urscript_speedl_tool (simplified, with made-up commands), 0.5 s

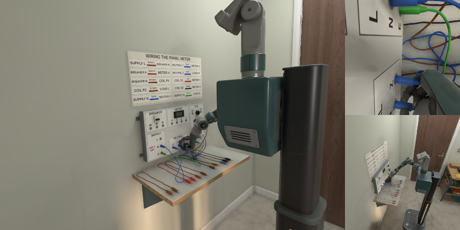R 21 383 1118, -94 34 2, 34 92 21, 0, tips 13 37 106, 18 57 109, 6 45 62, -10 44 56, -22 42 51. Base. Camera 474, -1 15 99, 100 6 0

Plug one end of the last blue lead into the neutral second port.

speedl(in_tool([-0.023, 0.011, -0.014, 0.00, 0.00, 0.00]), a=5)
rq_move(255)
set_thumb([0.000, 0.000, 0.000])
set_index([0.000, 0.000, 0.000])
set_middle([0.000, 0.000, 0.000])
set_ring([0.000, 0.000, 0.000])
set_little([0.000, 0.000, 0.000])
set_base([0.002, 0.000, 0.003])
